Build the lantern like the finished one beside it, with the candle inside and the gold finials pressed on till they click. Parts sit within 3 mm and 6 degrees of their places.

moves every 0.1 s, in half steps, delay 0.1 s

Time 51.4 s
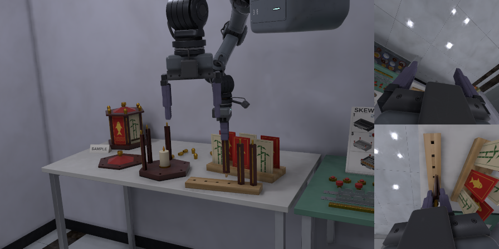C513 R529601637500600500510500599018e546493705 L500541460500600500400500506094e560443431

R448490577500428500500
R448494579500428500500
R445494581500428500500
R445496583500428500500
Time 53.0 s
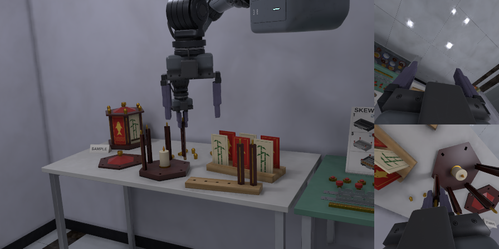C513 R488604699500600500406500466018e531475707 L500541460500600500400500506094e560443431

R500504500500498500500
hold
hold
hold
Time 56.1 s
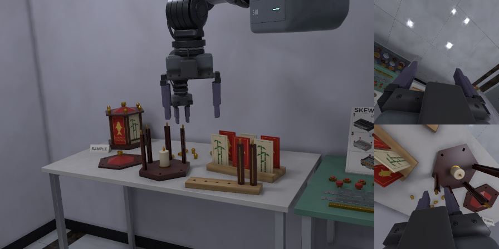C513 R490595695500600499402500479038e517454703 L499541460500600500400500506094e560443431

R560482426500570500500
R562488422500570500500
R563492420500570500500
R563496418500568500500
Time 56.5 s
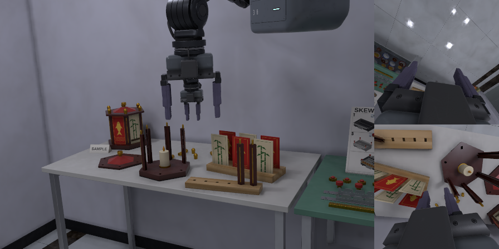C513 R504591679500600500405500531038e518451703 L499541460500600500400500506094e560443431

R563498418500566500500
R565498421500566500500
R563498420500566500500
R563500420498566498500
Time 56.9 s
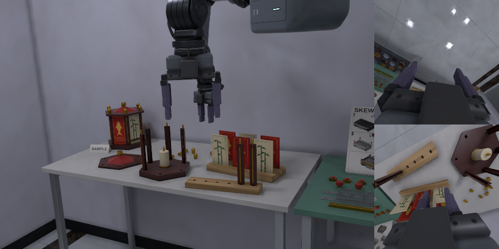C513 R518591661499600500433499574038e523460706 L499541460500600500400500506094e560443431

R563502418498566498500
R565504421500566500500
R565506421500568500500
R562510422500570500500e568602492
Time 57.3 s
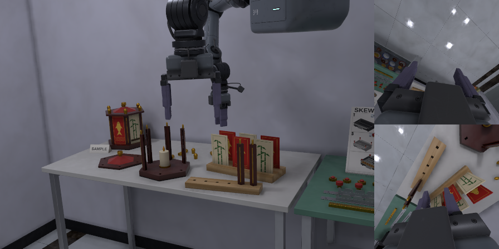C513 R532591643500600500478500598038e533478707 L499541460500600500400500506094e560443431

R557514428500568500500
R549518441500558498500
R533522456500548500500
R520522473500532500500
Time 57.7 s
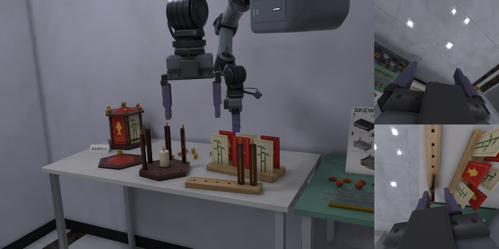C513 R544595628500600500526500597038e547496704 L500541460500600500400500506094e560443431

R512520490500514500500
R501512496500504500500
hold
hold
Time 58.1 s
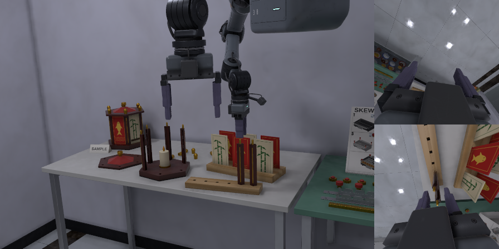C513 R546598626500600500537500593038e550499703 L500541460500600500400500506094e560443431

R500500500
hold
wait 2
R498520500
R494538497
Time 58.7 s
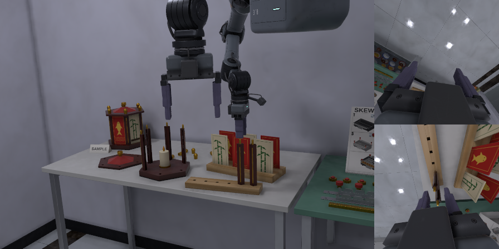C513 R546599626500600500536500593038e550500702 L499541460500600500400500506094e560443431

R494548497
R496550497498500502500
R498542500
R498530500
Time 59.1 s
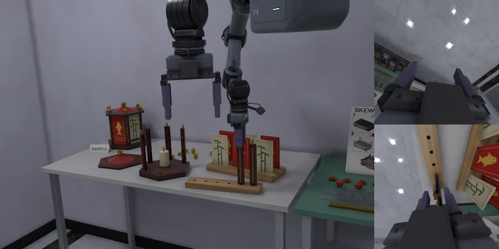C513 R545609625500600500536500593038e553505700 L500541460500600500400500506094e560443431

R498516500
hold
hold
hold
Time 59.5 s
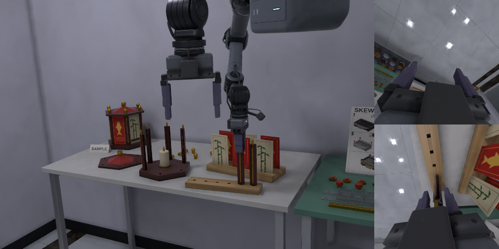C513 R545612625500600499536501593038e553506699 L499541460500600500400500506094e560443431

R502500500500502500462
hold
R500500500
hold
hold
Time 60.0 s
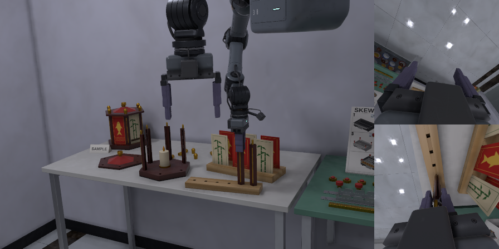C513 R545612625500600499537501593019e553506699 L499541460500600500400500506094e560443431

hold
R500496500
R500482500
R498466502
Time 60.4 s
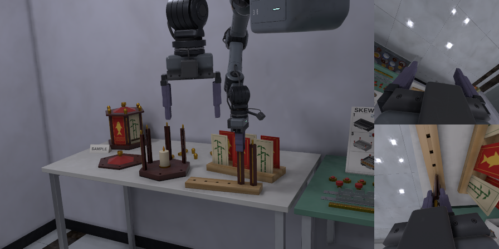C513 R545611625500600499537501593018e553505700 L500541460500600500400500506094e560443431

R485454508500498500500
R467450517500496500500
R441462530500494500500
R419476538500494498500
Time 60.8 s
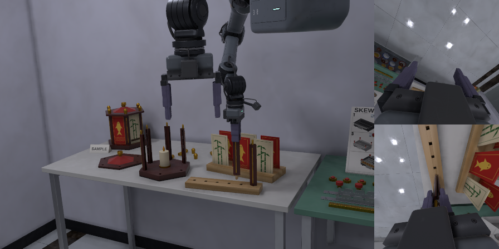C513 R538601629499600499534501594018e547499703 L500541460500600500400500506094e560443431

R411484543502494498500
R408490547502492500500
R408494547500492500500
R408496545500494500500
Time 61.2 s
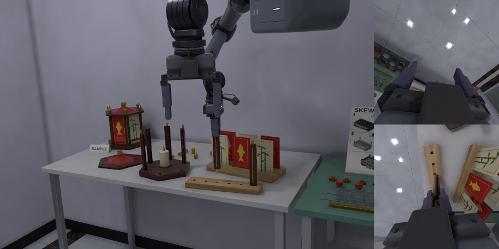C513 R517598639500600500529500596018e538493704 L500541460500600500400500506094e560443431

R409498543500494500500
R410498545500494500500
R408498545500494500500
R408500545500494500500
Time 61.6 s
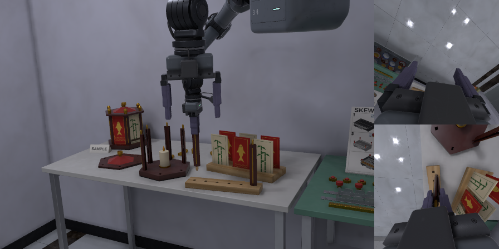C513 R497598649500600499525500597018e533491703 L499541460500600500400500506094e560443431

R409504543500494502500
R408506545502494502500
R410508545502492500500
R411510543500492500500
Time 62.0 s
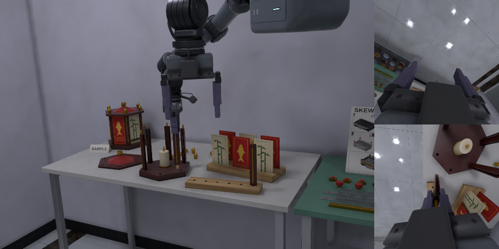C513 R476599659500600500520500598018e528496700 L500541460500600500400500506094e560443431

R419518540500494500500
R432524532500494500500
R459526520
R482522509
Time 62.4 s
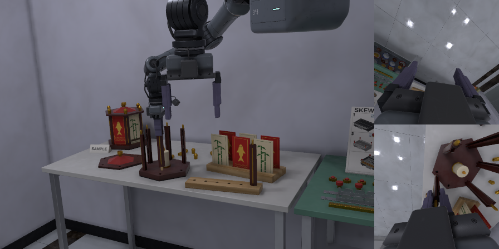C513 R461604666501600499516501599018e522503693 L499541460500600500400500506094e560443431

R495514505
hold
hold
hold
hold
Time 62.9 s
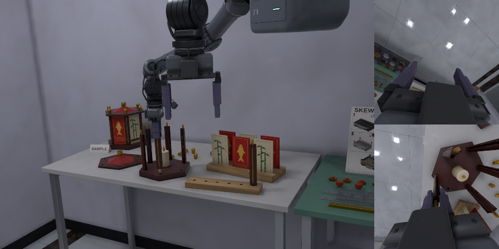C513 R461606666500600499516501599018e522504693 L499541460500600500400500506094e560443431

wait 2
R500508500
R498516502500502500500
R500520502
R500520502
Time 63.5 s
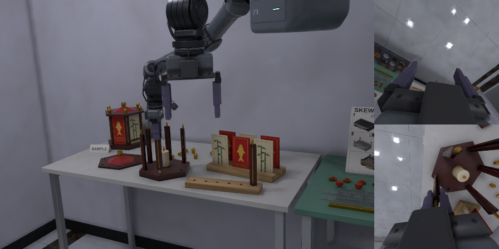C513 R461608667500600499517501599018e522506691 L500541460500600500400500506094e560443431

R500520500
R500516500
R500508500
hold
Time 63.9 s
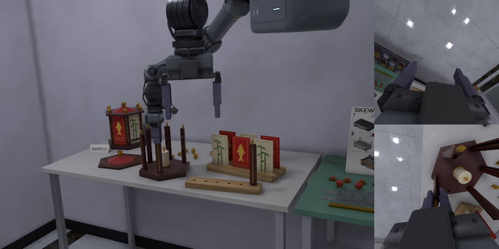C513 R461612667500600499517501599018e521507690 L500541460500600500400500506094e560443431

R500502500
hold
R500502500500500500520
hold
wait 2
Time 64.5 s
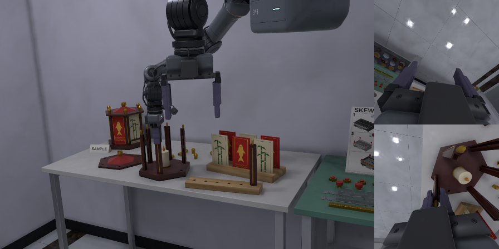C513 R461612667501600499517501599034e521508690 L499541460500600500400500506094e560443431

hold
hold
R500496500
R500478500
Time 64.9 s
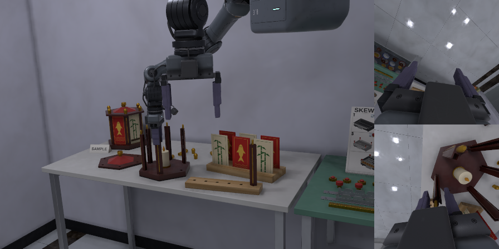C513 R461612667500600499517501599038e521507690 L500541460500600500400500506094e560443431

R500456500
R502436500500496500500
R511426496500488500500
R535440483500464500500
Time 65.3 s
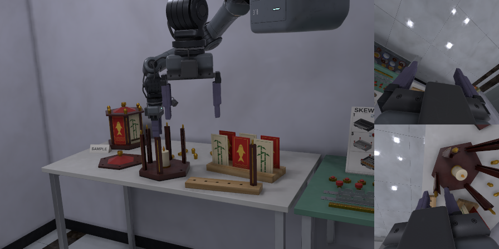C513 R462599666500600499512501599038e522500695 L499541460500600500400500506094e560443431

R561462473500438500500
R578478463500426500500
R583486460500424500500
R587490459500424498500
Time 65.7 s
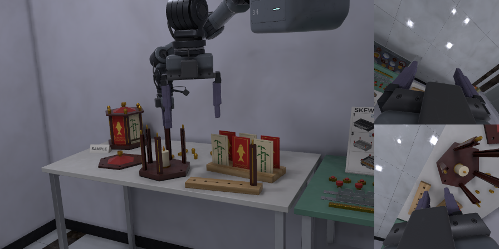C513 R478592659500600500460500592038e526488702 L499541460500600500400500506094e560443431

R589492457498424498500
R594494455498424500500
R596496456500424500500
R596498456500424500500
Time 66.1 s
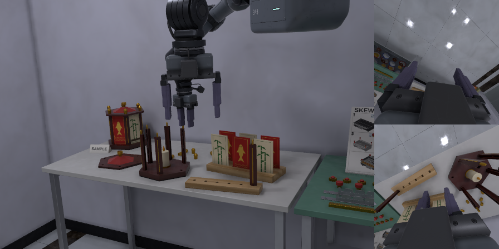C513 R498591649500600500416500554038e528482705 L500541460500600500400500506094e560443431

R596498454498424500500
R596498454500424500500
R594500453500424500500
R596502454500424500500
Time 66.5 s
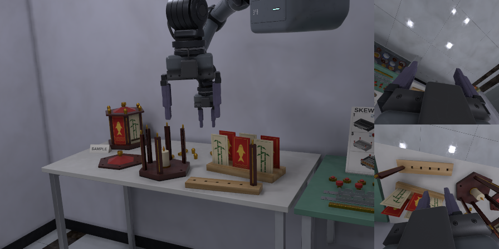C513 R520591639500600500400500498038e531484705 L499541460500600500400500506094e560443431

R594502455500424500500
R594504455498424500500
R589506457498426500500
R578508463500432500500e520530491
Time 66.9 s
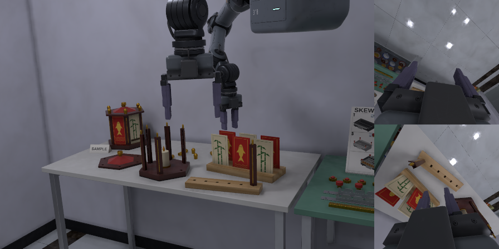C513 R541591629500600500418500443038e538492704 L499541460500600500400500506094e560443431

R568510468500438500500e503522490
R557514470500442500500e499522492
R550518475500444500500
R539520482498452500500
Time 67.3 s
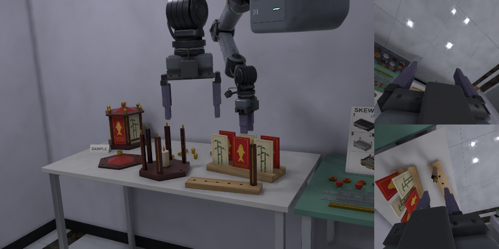C513 R554595622500600500451500413038e539498701 L500541460500600500400500506094e560443431

R524522491500470500500
R509520495500486502500e511518494
R503510496
hold
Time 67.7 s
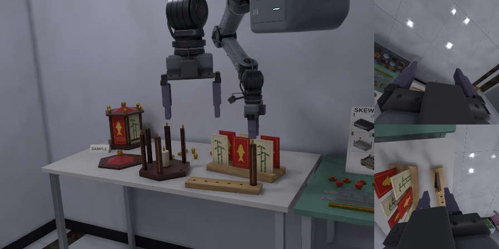C513 R558598621500600500464500407038e540502700 L500541460500600500400500506094e560443431

hold
hold
hold
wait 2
R494516497
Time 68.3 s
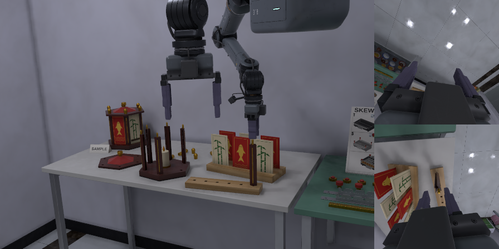C513 R558598621500600500464500407038e540502700 L499541460500600500400500506094e560443431

R490534497500502500500
R494546497
R500552500
R500544500
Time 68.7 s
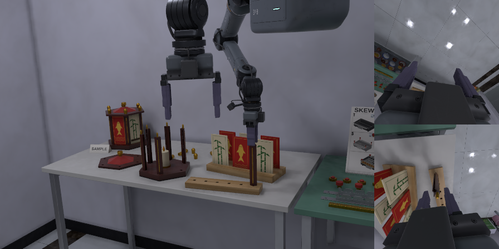C513 R557608621500600500463500407038e542507697 L500541460500600500400500506094e560443431

R500532500
R500516500
hold
R500500500
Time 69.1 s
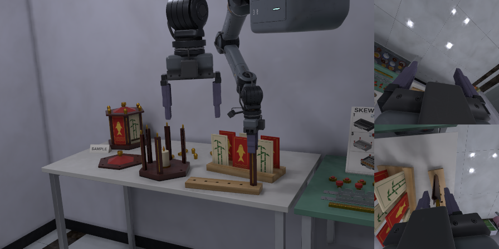C513 R557612621500600500463500407038e542509696 L499541460500600500400500506094e560443431

hold
R500500500500500500462
hold
hold
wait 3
